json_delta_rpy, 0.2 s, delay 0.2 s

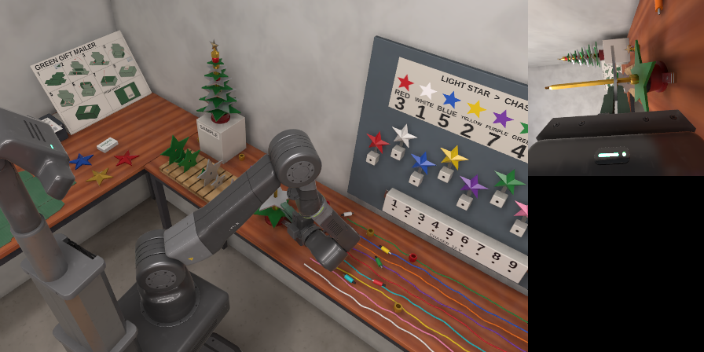R 469 -133 104, 45 89 -5, -2 -5 -100, 4. Base. Camera -365 -581 1112, 62 39 -68, 53 -85 0

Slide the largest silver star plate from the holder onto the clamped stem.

{"arm": {"position": {"x": -0.2, "y": 0.7, "z": -6.2}, "grip": 0.00}}
